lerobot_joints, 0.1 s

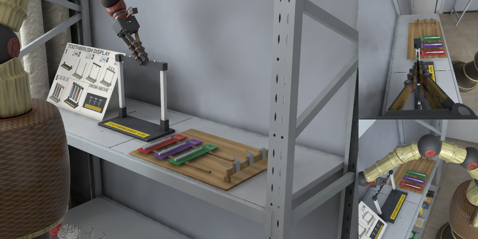R joints -35 37 19 70 -36 75 -50, 647 242 284, 13 -61 -78, -98 -21 -1, 5. Torso joints 255. Base. Camera -355 -1475 707, 53 78 -32, 82 -57 -2
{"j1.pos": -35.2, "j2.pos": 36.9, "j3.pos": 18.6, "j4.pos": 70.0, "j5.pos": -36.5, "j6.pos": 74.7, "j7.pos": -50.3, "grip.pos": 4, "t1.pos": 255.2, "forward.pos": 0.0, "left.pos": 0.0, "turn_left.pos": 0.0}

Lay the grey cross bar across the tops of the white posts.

{"j1.pos": -35.2, "j2.pos": 37.0, "j3.pos": 18.9, "j4.pos": 70.1, "j5.pos": -36.5, "j6.pos": 74.2, "j7.pos": -50.1, "grip.pos": 0, "t1.pos": 255.3, "forward.pos": 0.1, "left.pos": 0.0, "turn_left.pos": 0.0}
